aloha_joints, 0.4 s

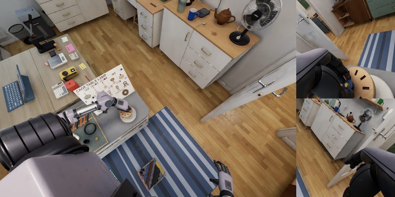R joints -20 30 97 59 -31 -36, 387 -375 157, 21 12 -97, 91 34 23, 96, tips 15 -12 123, 26 106 124, 5 106 125, -16 106 122, -40 102 103. L joints -33 37 109 64 -47 -55, 259 349 156, 0 -1 -100, -63 78 -1, 19, tips 14 -29 124, 22 -63 125, 5 -63 125, -12 -43 56, -28 -40 51. Torso joints 639. Base. Head 44 67. Camera 202 40 1008, 28 27 -92, 69 -72 0
[-0.570, 0.654, 1.908, 1.117, -0.827, -0.967, 0.20, 0.014, -0.029, 0.124, 0.022, -0.063, 0.125, 0.005, -0.063, 0.125, -0.012, -0.043, 0.056, -0.028, -0.040, 0.051, -0.347, 0.530, 1.692, 1.034, -0.535, -0.628, 1.00, 0.015, -0.012, 0.123, 0.026, 0.106, 0.124, 0.005, 0.106, 0.125, -0.016, 0.106, 0.122, -0.040, 0.102, 0.103, 0.639, 0.000, 0.000, 0.000, 0.768, 1.172]

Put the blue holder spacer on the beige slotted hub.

[-0.558, 0.636, 1.886, 1.116, -0.833, -0.990, 0.04, 0.015, -0.040, 0.122, 0.022, -0.057, 0.123, 0.005, -0.058, 0.123, -0.012, -0.044, 0.056, -0.027, -0.040, 0.051, -0.347, 0.530, 1.692, 1.034, -0.535, -0.629, 1.00, 0.015, -0.012, 0.123, 0.026, 0.105, 0.124, 0.005, 0.106, 0.125, -0.016, 0.106, 0.122, -0.040, 0.102, 0.103, 0.639, 0.000, 0.000, 0.000, 0.768, 1.172]
